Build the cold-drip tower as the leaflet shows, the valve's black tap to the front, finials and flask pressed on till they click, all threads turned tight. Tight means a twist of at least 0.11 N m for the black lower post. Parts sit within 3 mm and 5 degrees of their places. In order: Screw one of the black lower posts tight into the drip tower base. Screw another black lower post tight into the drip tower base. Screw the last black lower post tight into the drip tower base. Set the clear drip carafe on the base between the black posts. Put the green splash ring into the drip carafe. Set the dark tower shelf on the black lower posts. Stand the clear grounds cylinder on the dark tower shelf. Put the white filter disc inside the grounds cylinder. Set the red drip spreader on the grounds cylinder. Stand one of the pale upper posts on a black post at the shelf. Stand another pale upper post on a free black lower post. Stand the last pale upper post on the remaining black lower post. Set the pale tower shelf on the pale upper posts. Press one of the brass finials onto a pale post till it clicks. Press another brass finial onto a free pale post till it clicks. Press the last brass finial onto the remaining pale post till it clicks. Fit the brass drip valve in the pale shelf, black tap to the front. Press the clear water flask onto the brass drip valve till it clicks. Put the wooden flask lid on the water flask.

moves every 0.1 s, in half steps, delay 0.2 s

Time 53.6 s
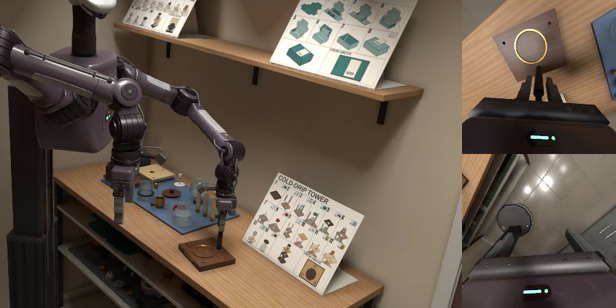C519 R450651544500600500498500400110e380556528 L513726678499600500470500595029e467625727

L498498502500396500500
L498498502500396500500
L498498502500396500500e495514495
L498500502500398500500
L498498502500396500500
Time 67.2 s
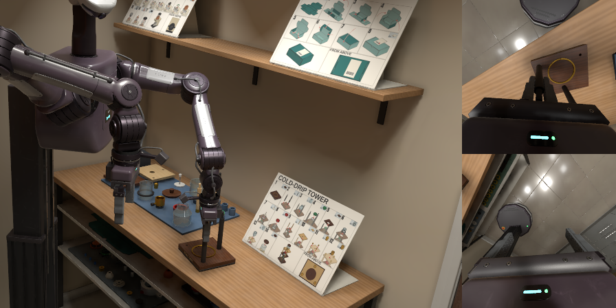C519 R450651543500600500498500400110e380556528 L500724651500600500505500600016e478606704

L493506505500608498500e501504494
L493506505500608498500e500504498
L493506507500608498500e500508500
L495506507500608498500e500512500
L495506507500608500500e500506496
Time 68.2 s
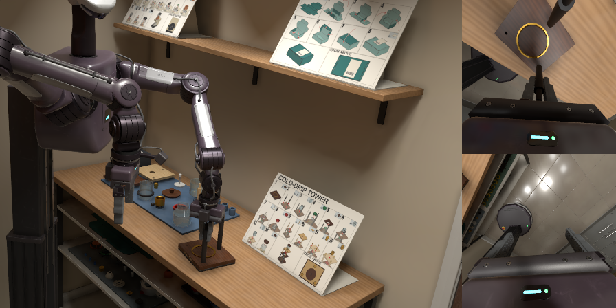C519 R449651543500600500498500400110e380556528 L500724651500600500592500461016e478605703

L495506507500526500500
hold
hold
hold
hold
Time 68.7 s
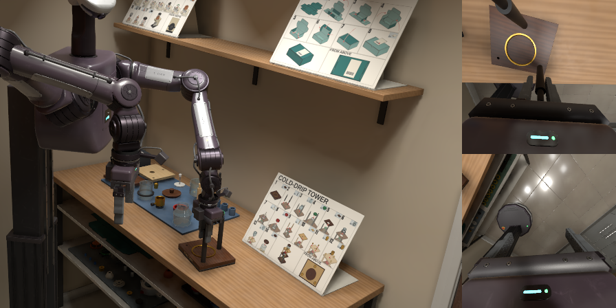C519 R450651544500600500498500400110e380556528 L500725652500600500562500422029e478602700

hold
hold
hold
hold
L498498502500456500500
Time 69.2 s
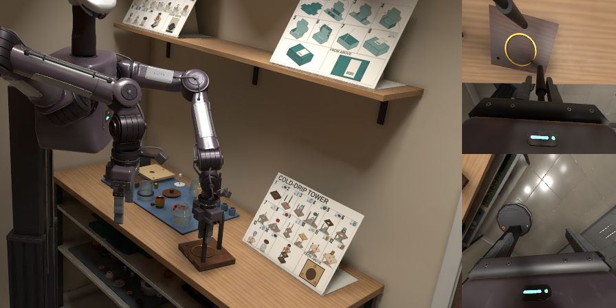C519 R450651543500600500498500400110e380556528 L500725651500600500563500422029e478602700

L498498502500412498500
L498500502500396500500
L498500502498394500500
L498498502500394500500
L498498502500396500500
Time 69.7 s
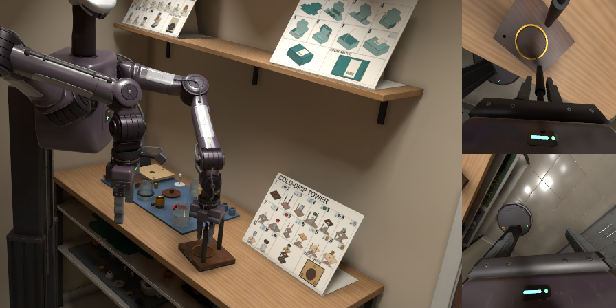C519 R450651544500600500498500400110e380556528 L500725651500600500599500484029e477609706

L498500500500396498500
L498500502500394498500
L498498502500394500500
L498498502498394500500
L498500502498394498500
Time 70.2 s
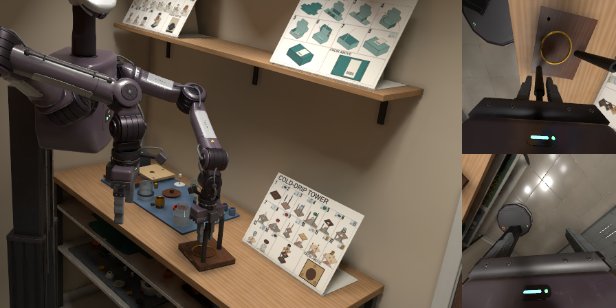C519 R450651544500600500498500400110e380556528 L500725651500600500567500575029e475618710

L498500502500394500500
L498498502500396500500
L498498500500396500500
L498500500500394500500
L498500502500394500500
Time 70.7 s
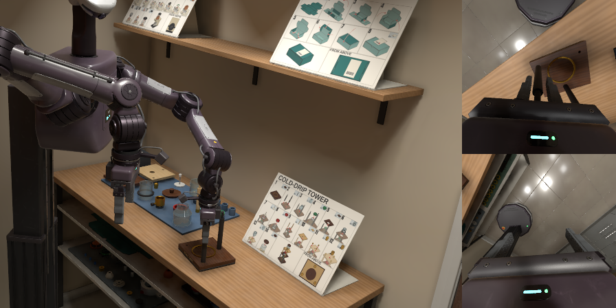C519 R450651544500600500498500400110e380556528 L500725651500600500473500596029e471626713

L498498504500394498500
L498498502500396498500
L496500502498396500500e490520497
L498500502498394500500
L498498502500394500500e491516495
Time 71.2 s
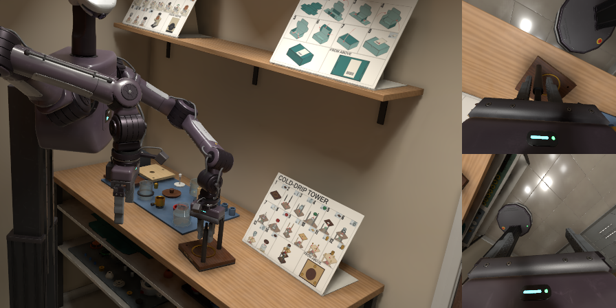C519 R450651544500600500498500400110e380556528 L500725651500600500404500528029e467634714

L496500500500394500500e497506494
L498498500500394500500e500502496
L498498502498394500500e502500498
L498498502498394500500e502498498
L498498502500394500500e500500496
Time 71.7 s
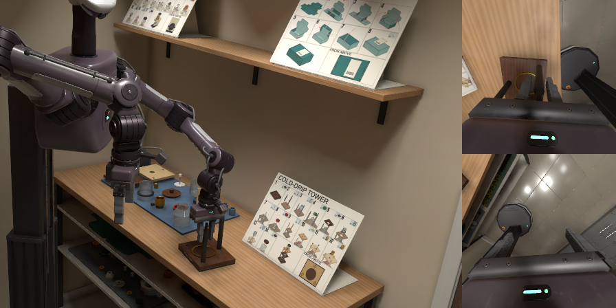C519 R450651544500600500498500400110e380556528 L500725651500600500419500442029e466636714

L498500502500394500500e502498496
L496500502500402500471
L498498502500438500500
L496498502500476500500e502500498
L498498502500494498500
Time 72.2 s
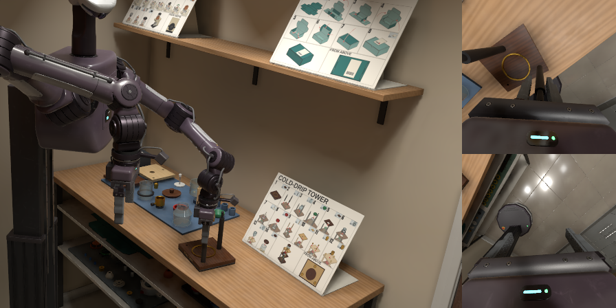C519 R450651544500600500498500400110e380556528 L500725651500600500502500400029e465637714

hold
L499500506500500500500
hold
hold
hold
L498500504500546500500
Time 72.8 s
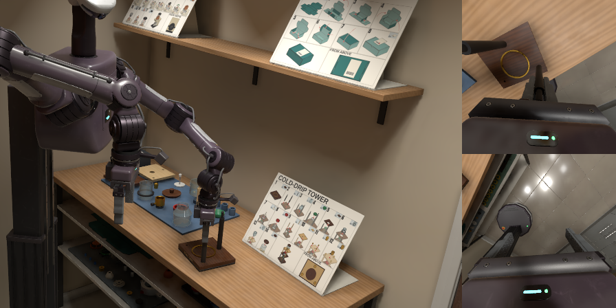C519 R449651543500600500498500400110e380556528 L500725651500600500505500400016e466636714

L498500504500590500500
L498500504500606500500
L498500504502606500500e515472494
L498500504502606500500
L497500504502606500500
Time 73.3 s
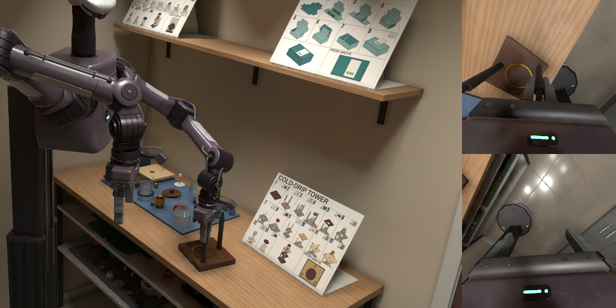C519 R450651544500600500498500400110e380556528 L500725651500600500436500423016e468632714

L496500502502606500500
L496500502502606500500e516470486
L496500502502606500500
L496500502502606500500
L494500503502606498500
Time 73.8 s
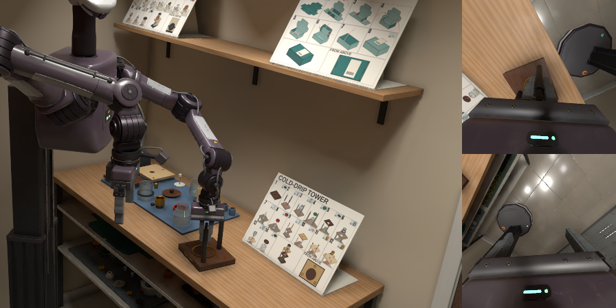C519 R450651544500600500498500400110e380556528 L500725651500600499401500513016e472624713

L494500503502606498500
L494500503502606498500e514468480
L494500503502606498500
L492500503502606498500
L492500503502606498500
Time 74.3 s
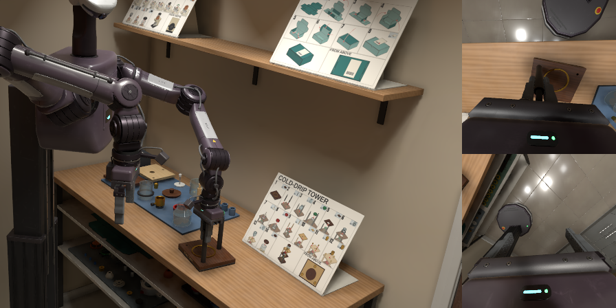C519 R450651544500600500498500400110e380556528 L500725651499600500457500590016e475616710

L493500505500606498500
L493500505500606498500e509466475
L493500505500606498500
L493500505500606498500e504478481
L495500505500606498500e501496492
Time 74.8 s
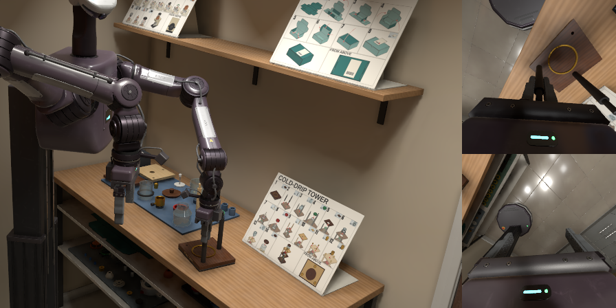C519 R450651543500600500498500400110e380556528 L500725651499600500554500584016e477607704

L495500507500606498500e500500498
L495500507500606498500e500504500
L495500507500606498500e500504500
L497500506500606498500e500504500
L497500506500606500500
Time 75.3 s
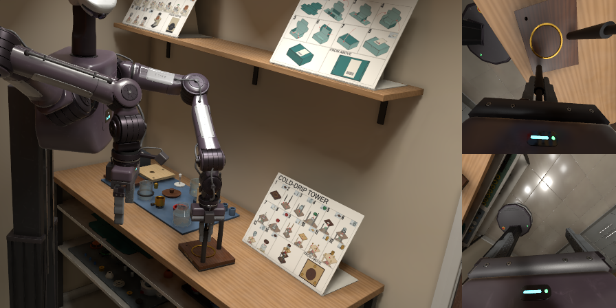C519 R450651543500600500498500400110e380556528 L500725651500600500600500500016e478606703

L497502506500606500500
L497502506500598500513
L497502506500562500500
L497500506500526500500
hold
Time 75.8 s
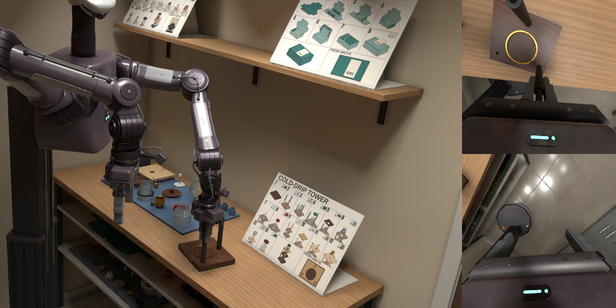C519 R449651543500600500498500400110e380556528 L500725651500600500564500423016e478601699

hold
L498500500
hold
L498498498
hold
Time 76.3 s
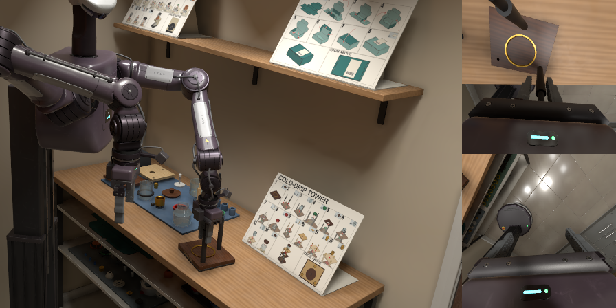C519 R450651544500600500498500400110e380556528 L500725652500600500562500422029e478601699

hold
hold
hold
L498498502498456500500
L498498502498410500500
L498500502500396500500
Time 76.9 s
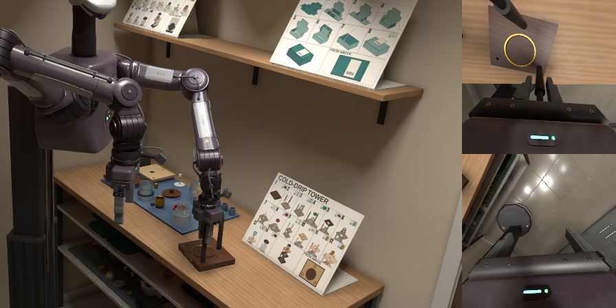C519 R450651544500600500498500400110e380556528 L500725651500600500566500424029e478602700

L498500502500394500500
L498498500500394498500
L498498502500394498500
L498498502500394500500
L498500502498396500500
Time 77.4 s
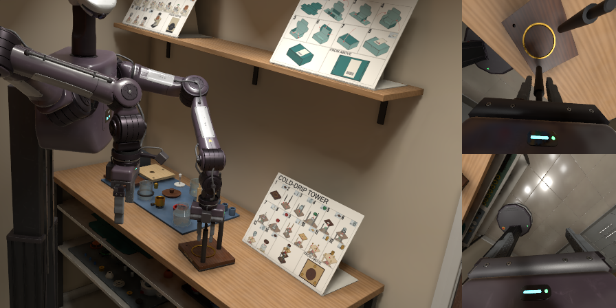C519 R450651544500600500498500400110e380556528 L500725651501600500599499514029e477611707

L498500502498396500500
L498498502500394500500
L498498502500394500500
L496500500500394500500
L498500502500396500500
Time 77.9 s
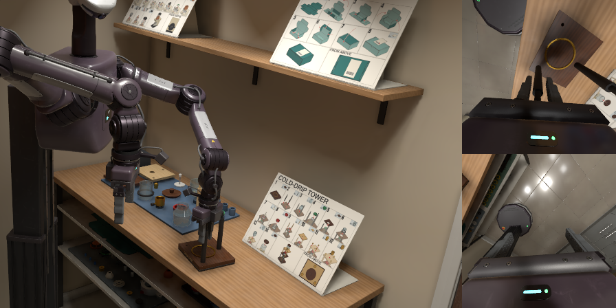C519 R450651544500600500498500400110e380556528 L500725651500600500541500591029e474620711

L498498502500396500500
L498498502500394498500
L498500500500394498500
L498500502500394500500
L498498502498394500500
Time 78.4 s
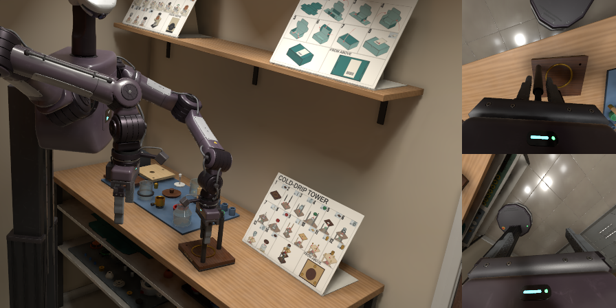C519 R450651544500600500498500400110e380556528 L500725651501600500445500584029e470629714

L498498502498394500500
L496498502500396500500e489520495
L498500502500394500500
L498500500500394500500e491516495
L498498500500396500500e498504496
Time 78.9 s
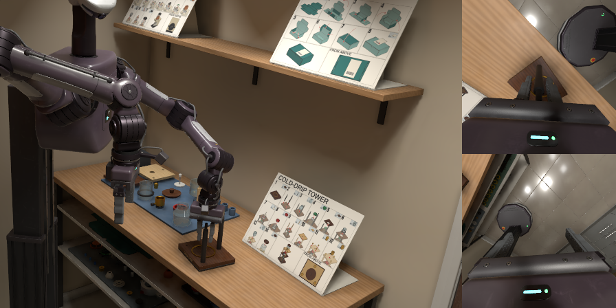C519 R450651544500600500498500400110e380556528 L500725651500600500400500499029e466635714

L498498502500394500500e500502496
L498498502500394500500e500500498
L496500502498394500500e502498498
L498498502498394498500e500500498
L498498502500402500471
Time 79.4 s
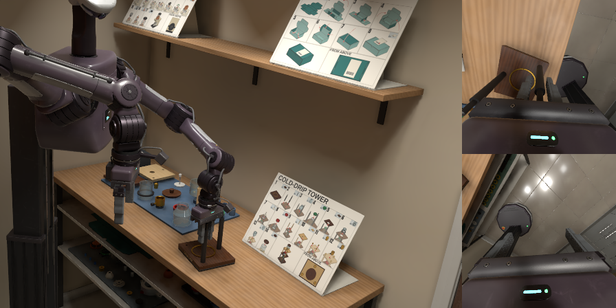C519 R450651544500600500498500400110e380556528 L500725651500600500439500420029e466637714

L498498502500438500500
L498500502500476500500
hold
hold
hold
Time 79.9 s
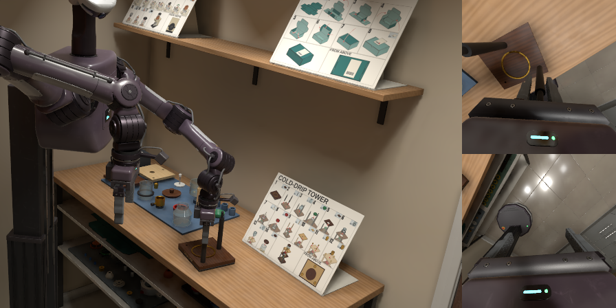C519 R450651544500600500498500400110e380556528 L500725651500600500504500400028e464638714

hold
hold
hold
L498498504500544500500
L498498504500588500500
L498498504500604500500e518472498
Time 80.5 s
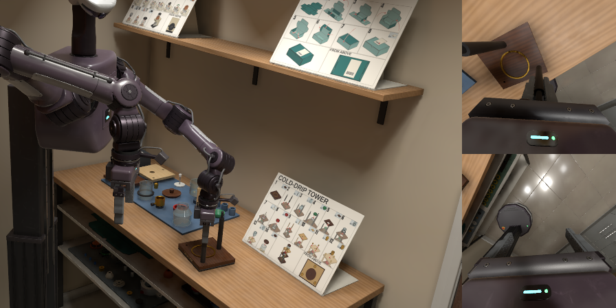C519 R450651543500600500498500400110e380556528 L500725651500600500504500400016e464638714

L498498504502606500500
L498498504502608498500
L497498504500608498500
L498498504502606500500
L498498504502606500500e515470492
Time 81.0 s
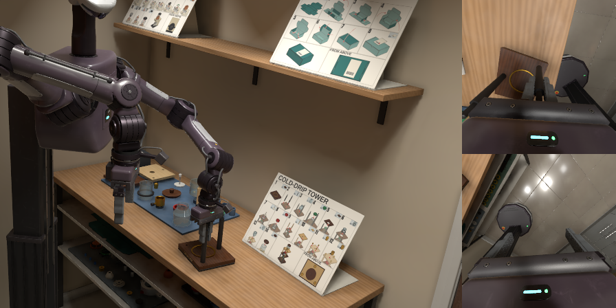C519 R450651544500600500498500400110e380556528 L500725651500600500416500445016e469631714

L497498504502606498500
L498498504502606498500
L498498504502606498500
L498498504502606498500e514466486
L498498504502606498500
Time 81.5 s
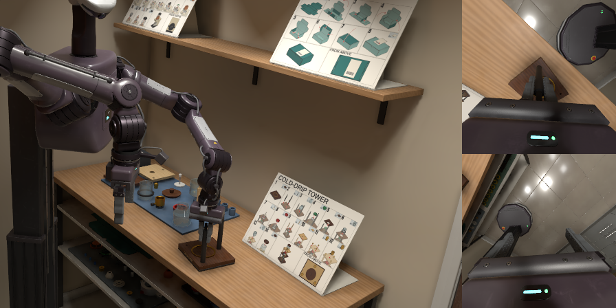C519 R450651543500600500498500400110e380556528 L500725651500600500409500542016e472624712

L498498504502606498500
L498498504502606498500
L498498504500606498500
L498498504500606498500e512464480
L498498504500606498500
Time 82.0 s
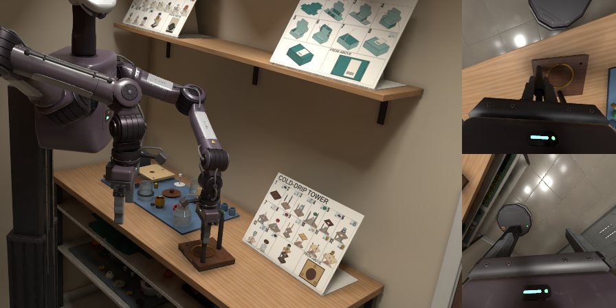C519 R450651543500600500498500400110e380556528 L500726651500600500486500599016e475615709

L498498504500606498500
L498498504500606498500
L498498504500606498500
L498500504500606498500e501492492
L498500504500606498500e500504498
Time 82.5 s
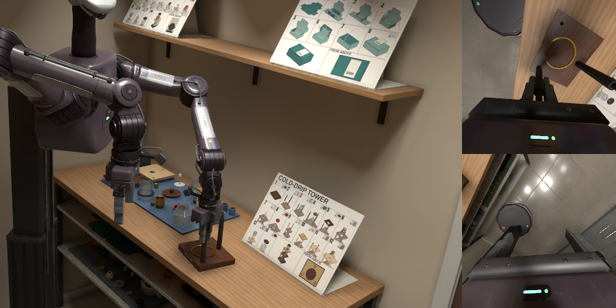C519 R450651543500600500498500400110e380556528 L500726651500600500577500564016e478606703

L498500504500606498500e500502498
L497500504500606498500e500504500
L497500504500606500500e500502498
L497500504500606500500e501494490
L497500504500598500513
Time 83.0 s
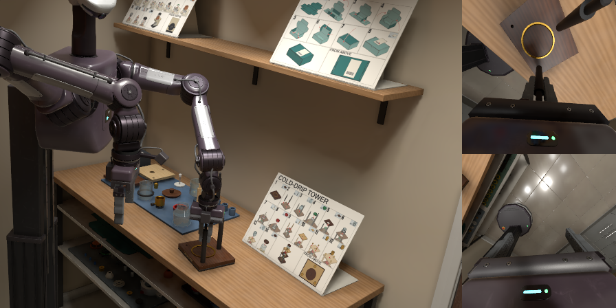C519 R450651544500600500498500400110e380556528 L500726651500600500598500479016e478606703

L497500504500564500500
L497500504500526500500
hold
hold
L498498500
